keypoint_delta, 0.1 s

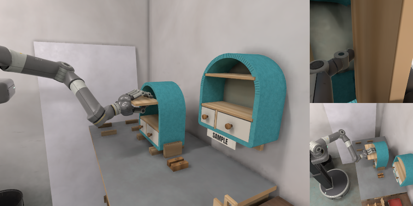R -42 179 931, 80 -21 56, -16 -98 -15, 7, tips 0 -25 174, 30 4 176, 0 5 176, -30 6 176. Base. Camera 466, 0 22 98, 100 -1 0

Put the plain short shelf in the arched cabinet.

R510499504500494500502507502t500520493i500491496m500490495r500488494 B500500500
